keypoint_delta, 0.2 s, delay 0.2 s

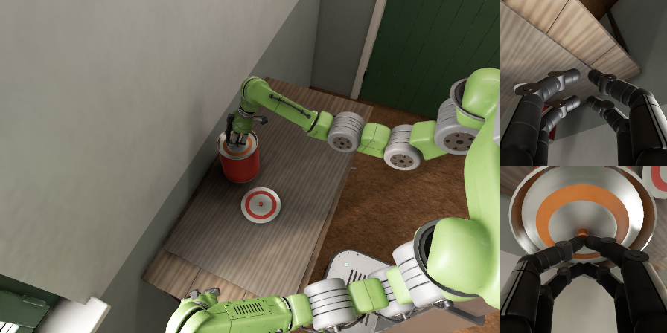R -125 966 731, -37 93 -6, 18 1 -98, 0, tips 18 -7 145, 18 9 146, -18 5 145, -18 -6 145. L -182 922 167, -10 93 36, -96 0 -27, 8, tips 18 12 146, 18 -12 147, -18 -11 146, -18 11 146. Base. Camera 1167, -5 84 54, 100 6 0

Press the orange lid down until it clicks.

R498505502503501496503500496t501520490i500470482m500475484r500525485 L497501502497500498506500501t500500500i500499500m500500500r500500500 B500500500
